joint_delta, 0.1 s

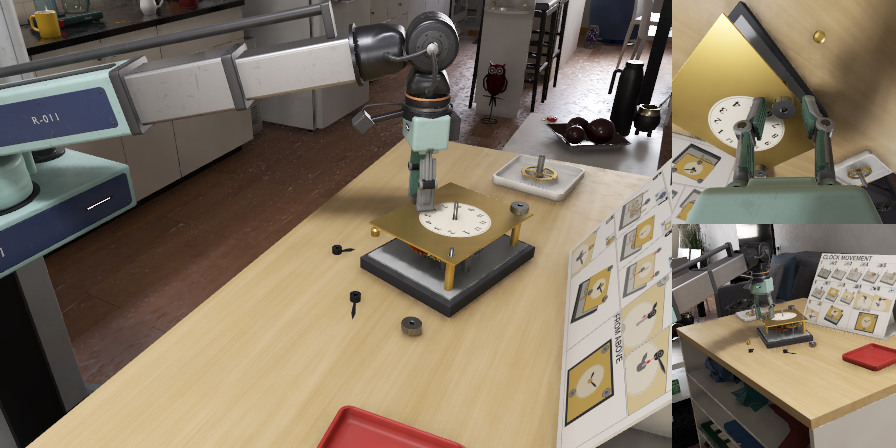R joints -23 101 141 142 0 -101 167, 721 288 98, 0 0 -100, -59 81 0, 42. Torso joints 558. Base. Camera 996 -444 489, -44 75 -50, 87 50 -1

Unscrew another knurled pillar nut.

R500500500500500500500460 B500500500
